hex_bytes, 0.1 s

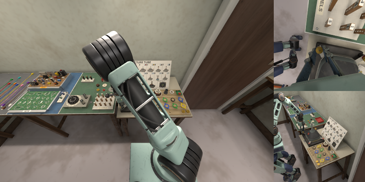R -131 675 415, 0 100 0, -47 0 88, 27. Base. Camera 753, 0 75 66, 100 0 0

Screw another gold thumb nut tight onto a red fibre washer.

8008008007F6809A9ED4B800800800
